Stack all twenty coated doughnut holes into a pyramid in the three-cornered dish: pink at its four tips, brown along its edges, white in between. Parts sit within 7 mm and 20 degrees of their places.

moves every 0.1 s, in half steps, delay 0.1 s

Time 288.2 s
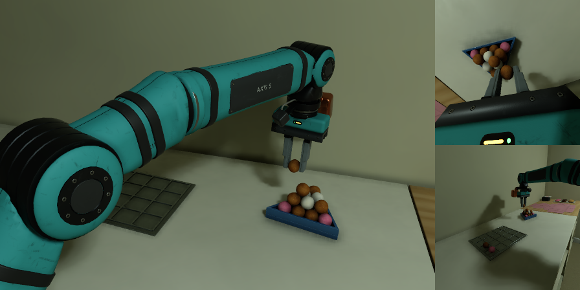C526 R553614460500600500411500546026

R541508489
hold
hold
hold
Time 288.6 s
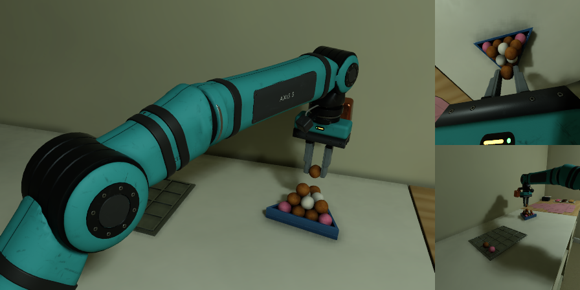C526 R560616459500600500411500546026

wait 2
R497496501
R497506501
R497524501
R497538501
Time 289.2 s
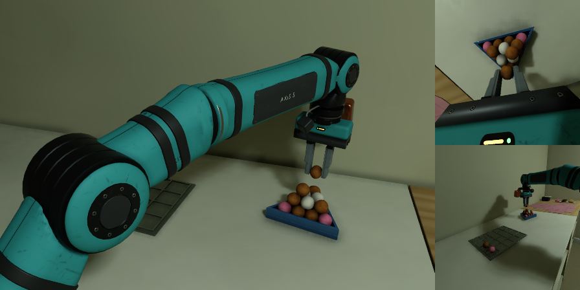C526 R560617459500600500411500546026

R497542501
R498536499
R498526499
R498516499500500500513
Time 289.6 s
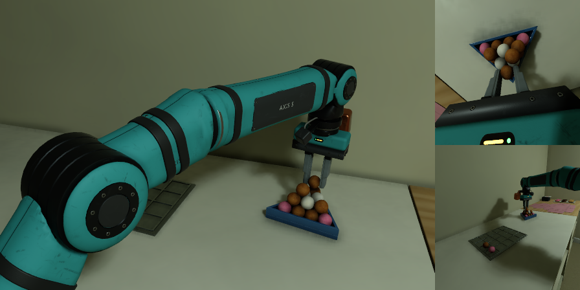C526 R560623459500600500411500546026

hold
hold
hold
R496486499
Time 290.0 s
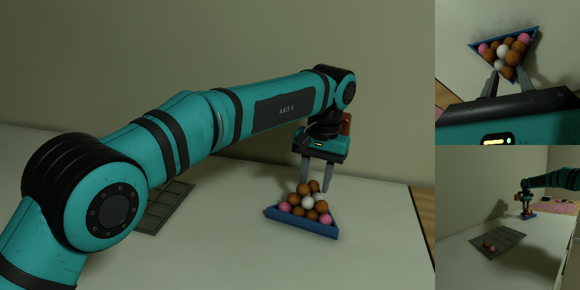C526 R560625459500600500411500546039

R493464500
R474448502
R443446505500496500500
R407456509500492500500
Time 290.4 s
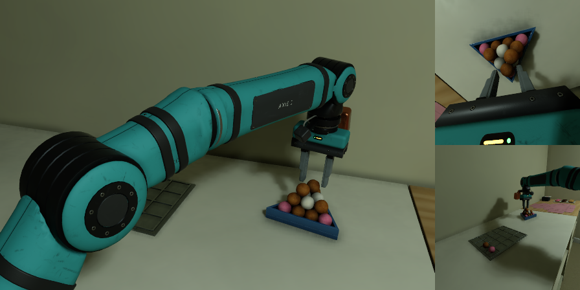C526 R558619459500600500411500546039

R376470512500488500500
R357480514500486500500
R351490517500484500500
R348496517500484500500
